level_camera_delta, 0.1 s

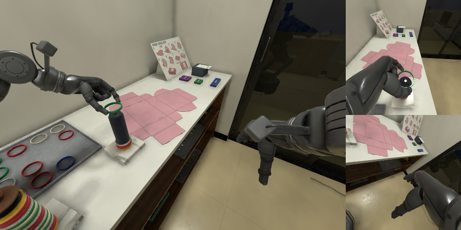R 193 288 215, 0 100 0, 0 0 100, 96, tips 15 -12 123, 21 106 124, 4 106 125, -13 107 122, -28 104 102. L -201 248 386, 61 78 -14, -23 0 -97, 36, tips 16 -11 124, 15 -81 125, 6 -43 69, -10 -41 61, -21 -40 55. Base. Camera 1266, 0 60 80, 100 0 0

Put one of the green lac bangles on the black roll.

R500500500500500500500 L501521499500500500485t501495500i500504500m500500501r500500499l500500500 B500500500
